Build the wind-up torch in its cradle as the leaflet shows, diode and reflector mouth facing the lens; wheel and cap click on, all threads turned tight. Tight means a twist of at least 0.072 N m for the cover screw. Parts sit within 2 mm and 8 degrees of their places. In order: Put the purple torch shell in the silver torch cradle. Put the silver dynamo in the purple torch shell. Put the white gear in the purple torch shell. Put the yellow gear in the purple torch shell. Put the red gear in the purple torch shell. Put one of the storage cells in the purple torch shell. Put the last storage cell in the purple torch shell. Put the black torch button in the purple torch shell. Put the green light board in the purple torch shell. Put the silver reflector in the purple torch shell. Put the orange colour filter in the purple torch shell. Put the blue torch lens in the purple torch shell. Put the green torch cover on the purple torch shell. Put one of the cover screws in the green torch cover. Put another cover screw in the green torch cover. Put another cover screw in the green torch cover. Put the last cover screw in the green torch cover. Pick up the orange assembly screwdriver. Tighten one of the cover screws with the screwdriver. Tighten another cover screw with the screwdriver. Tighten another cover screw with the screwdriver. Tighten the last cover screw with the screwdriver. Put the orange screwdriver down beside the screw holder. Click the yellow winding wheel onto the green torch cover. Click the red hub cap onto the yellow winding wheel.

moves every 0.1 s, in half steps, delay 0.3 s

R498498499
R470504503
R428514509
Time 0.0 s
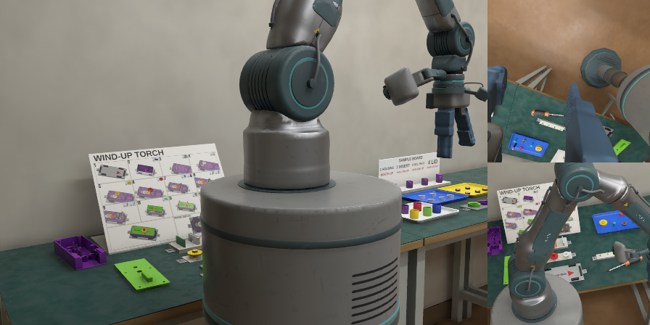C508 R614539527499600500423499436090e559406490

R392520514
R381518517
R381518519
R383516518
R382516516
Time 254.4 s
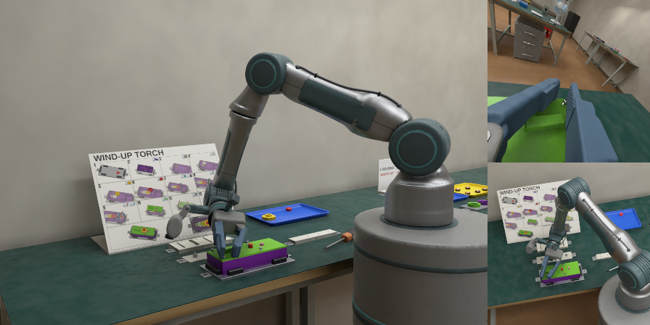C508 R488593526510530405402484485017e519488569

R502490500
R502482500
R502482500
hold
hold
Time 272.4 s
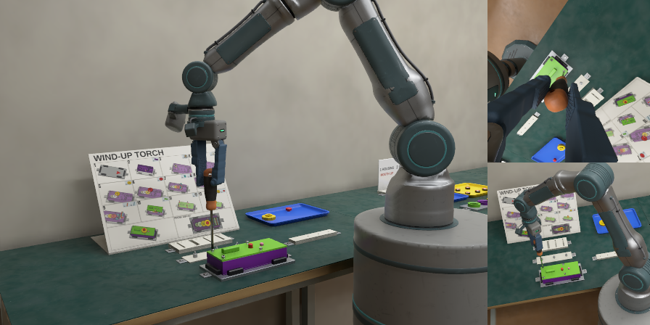C508 R475555543500600500416500555032e556441534

R512498483500376500500
R518498488498376500500
R520496491498374500500
R521496495498374500500
R522498499500374500500
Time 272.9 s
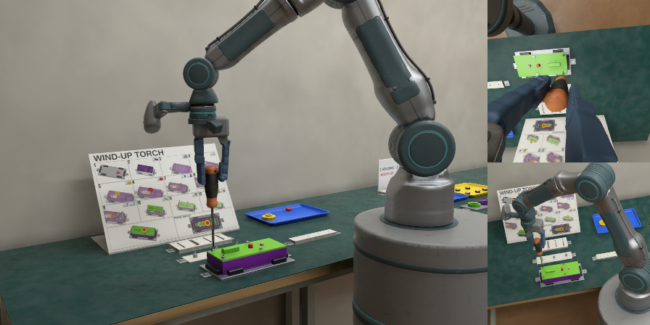C508 R477554539501600500405501470032e558440532

R521498503500374500500
R520496507500374500500
R519498512500374498500
R516498515501374498500
R512498518501374498500
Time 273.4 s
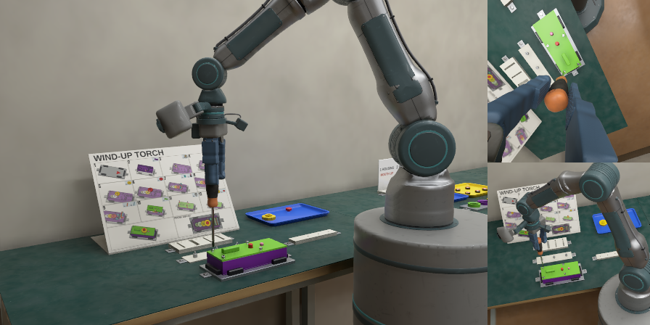C508 R482554539500600500485500401032e561438532

R509498518502374500500
R504498517500374500500
R500498518500374500500
R494498518502374500500
R492498516502372500500
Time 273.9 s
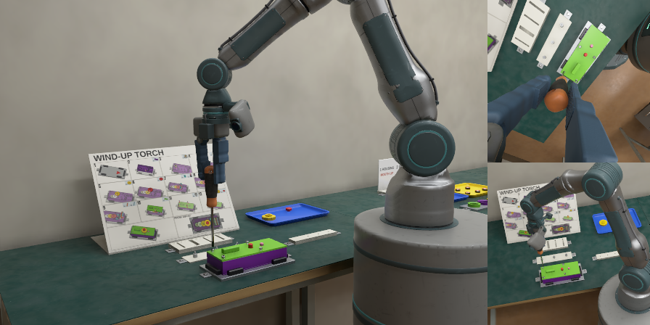C508 R484554543500600500582500443032e563437533

R488498511502372500500
R486496510502374500500
R487496505502374501500
R490498502500382502500
R494498499500422502500
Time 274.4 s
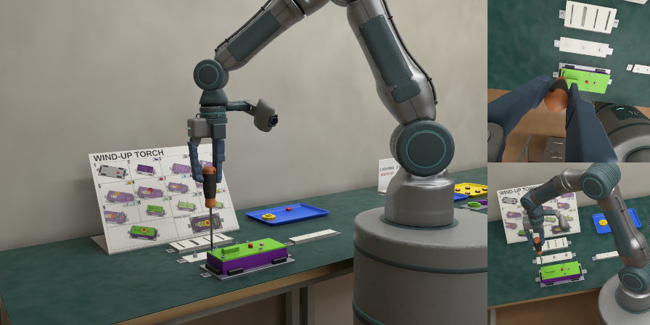C508 R482554546501600500587500550032e561438534

hold
hold
R504496499500500500500
hold
hold
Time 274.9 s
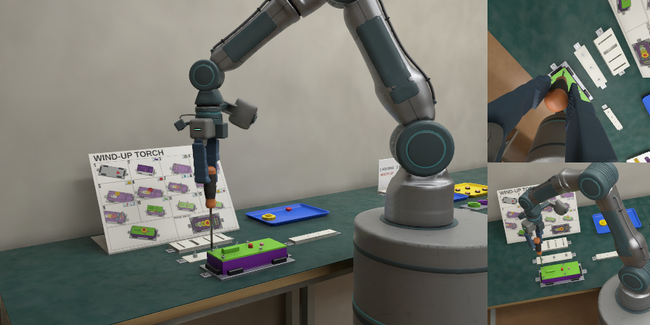C508 R479554547500600500536500593032e559439535

R504502501
R506508501500504500500
R506508501500512500500
R508504498498526500500
R516504496498562500500
R520502491498600500500
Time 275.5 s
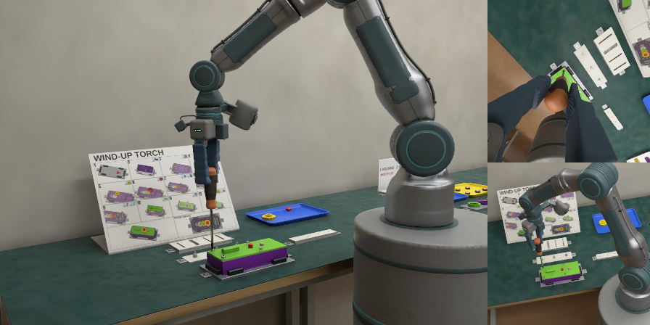C508 R479555547500600500537500593032e559439535

R521502487498620500500
R519502483498624500500
R512502483496624499500
R508502482496624501500
R504502483496624501500
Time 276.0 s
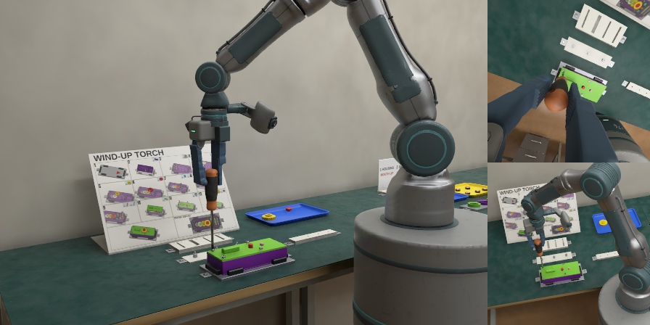C508 R483556546499600501585500553032e561438534

R502502481497624503500
R498502482497626503500
R494502483497626503500
R488502486499624502500
R487502489499624502500
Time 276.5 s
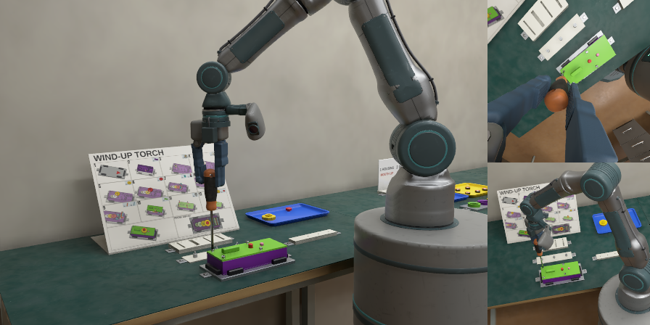C508 R484556542501600501586500450032e562438533

R486502493499624504500
R485502497499626504500
R484502502501626504500
R485502506500624502500
R488502509502624501500
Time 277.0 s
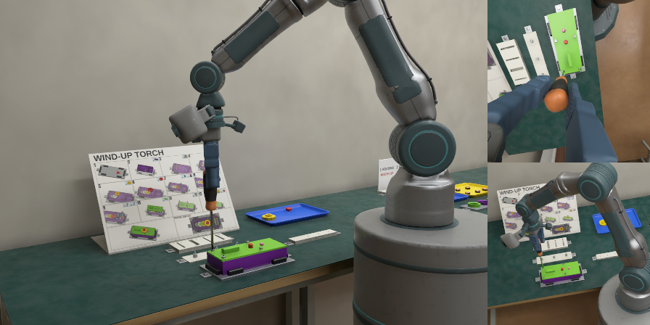C508 R481556538502600500495500400032e559439532

R491502513502624501500
R494502516502626501500
R496502519502626500500
R500502516502624500500
R503502512502616500500
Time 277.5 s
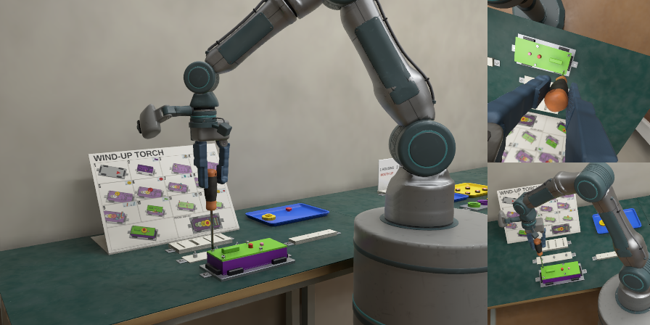C508 R477556540501600499409500459032e556440533

R503502505502576500500
R504502501501532498500
R504502499500506498500
R504502499
hold
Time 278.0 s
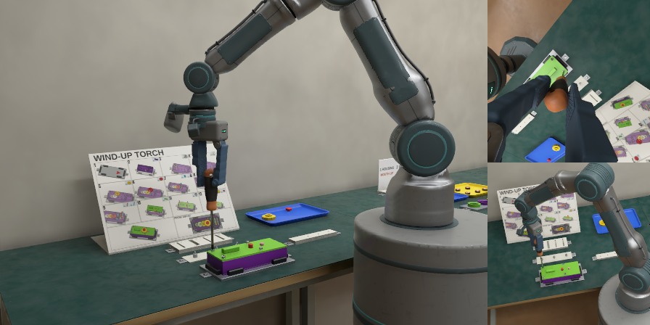C508 R476556543499600500415500553032e556441534

R504492499
R505484497500492500500
R506482490500450500500
R506490484500404500500
R510498481500378500500
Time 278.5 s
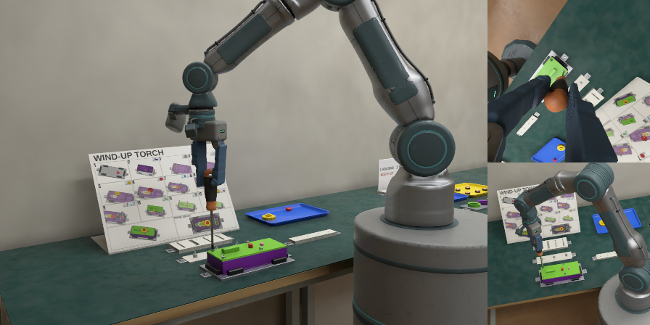C508 R475556543500600500416500555032e556441534

R512498483500374500500
R518496488500376500500
R518496491498376500500
R521498495498374500500
R522498499500374500500
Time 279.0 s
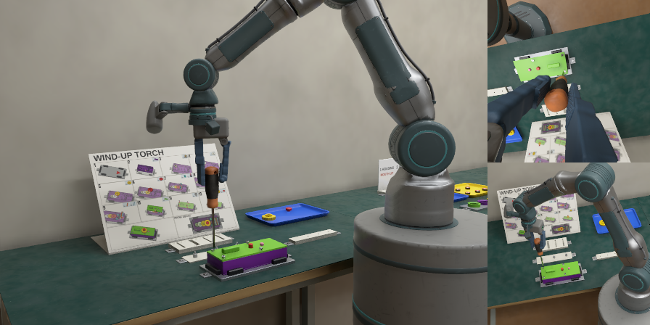C508 R477554540500600500402501480032e558440532

R521498503500374500500
R520498505500374498500
R517498510500374498500
R513498513501374498500
R512498516502374500500
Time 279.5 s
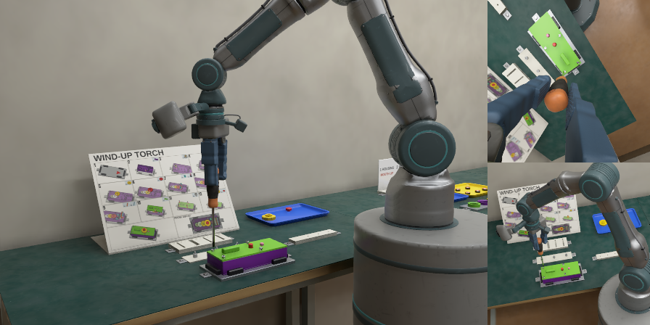C508 R481554539500600500474500403032e561438532

R509498518502374500500
R505496519500374500500
R500496518501374498500
R496498515502372500500
R493500514502372500500
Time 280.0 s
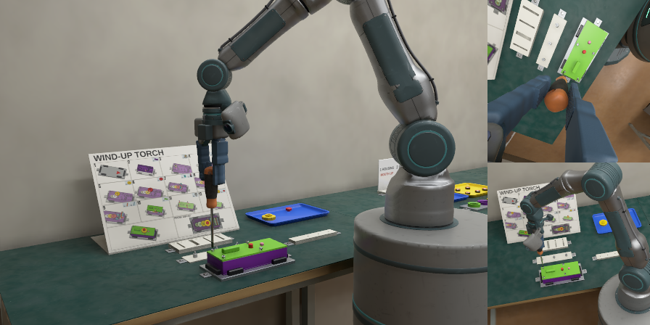C508 R484555542500600500576500435032e563437533

R489498513502374500500
R486496510502374500500
R487496505500374502500
R490498502500382502500
R496498501500424502500
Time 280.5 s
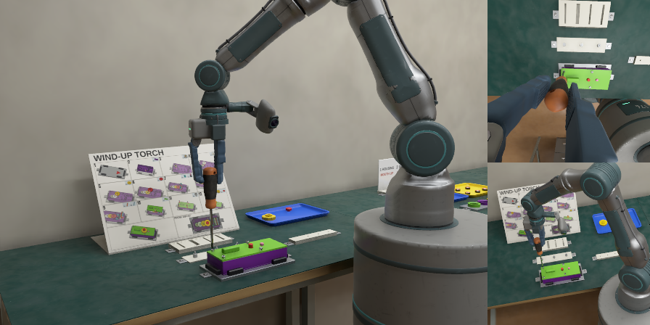C508 R482555546501600500592500540032e561438534

R500498500502468501500
R502496500
hold
R502496500498500500500
R504502499
